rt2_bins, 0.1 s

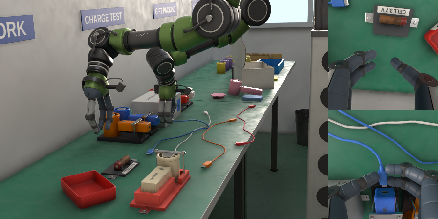R 405 -68 843, 0 -1 -100, -5 100 -1, 9, tips 0 -14 128, 12 12 130, -12 12 130. L 494 251 916, -1 -1 -100, 0 100 -1, 24, tips 0 21 146, 12 -20 146, -12 -21 147. Base. Camera -116 1325 1263, 35 -90 -24, -94 -35 -5

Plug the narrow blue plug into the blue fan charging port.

0 128 128 128 128 128 128 255 128 128 128 128 128 128 128 128 128 128 128 128 128 128 128 205 128 128 128 128 128 128 128 128 128 128 128 128
